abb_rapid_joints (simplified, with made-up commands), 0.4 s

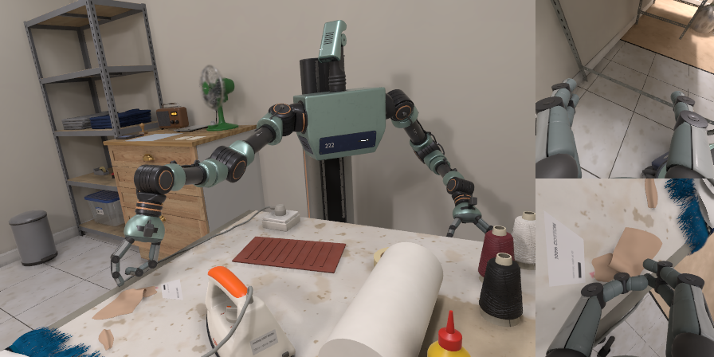R joints 57 47 38 21 -76 38, 599 -736 758, 34 -30 -89, 21 -90 38, 0, tips 0 18 122, 12 33 147, -12 33 147. L joints -31 39 115 57 -23 68, 447 286 585, 76 -38 -53, -40 -91 8, 126, tips 0 75 145, 12 -74 147, -12 -74 147. Torso joints 467. Camera 1382 -541 1162, -95 17 -26, 20 97 -10
T_ROB_R: MoveAbsJ [57.1,46.5,37.7,21.2,-75.6,38.1], v10, fine, tool0;
T_ROB_R: g_MoveTo 0.0;
T_ROB_R: Set_thumb [0.0,17.9,121.9];
T_ROB_R: Set_index [11.5,33.0,146.8];
T_ROB_R: Set_middle [-11.5,32.8,146.8];
T_ROB_L: MoveAbsJ [-30.7,39.4,114.8,57.2,-23.5,68.3], v10, fine, tool0;
T_ROB_L: g_MoveTo 126.1;
T_ROB_L: Set_thumb [0.0,75.2,145.4];
T_ROB_L: Set_index [11.5,-74.1,146.5];
T_ROB_L: Set_middle [-11.5,-74.1,146.5];
Set_torso [467.1];

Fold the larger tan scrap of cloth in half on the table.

T_ROB_R: MoveAbsJ [59.4,44.4,36.6,16.7,-80.5,37.4], v50, fine, tool0;
T_ROB_R: Set_thumb [0.0,18.0,119.2];
T_ROB_R: Set_index [11.5,32.7,146.7];
T_ROB_R: Set_middle [-11.5,32.9,146.7];
